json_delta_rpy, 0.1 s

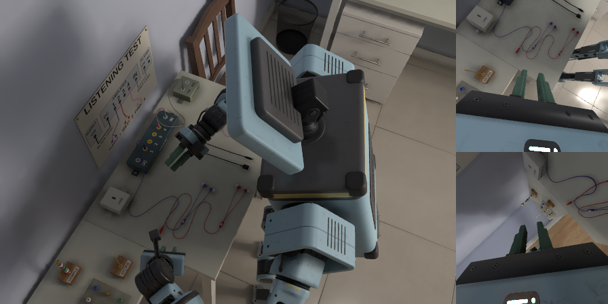R 453 -33 177, 57 76 -30, -52 5 -85, 22. L 396 255 203, 4 -58 -81, -100 -8 0, 22. Base. Camera 204 611 1400, 5 -51 -86, -99 -15 2

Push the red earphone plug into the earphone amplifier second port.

{"right": {"position": {"x": 2.2, "y": 16.1, "z": -8.9}, "rotation": {"roll": -1.8, "pitch": 5.6, "yaw": -3.4}}}
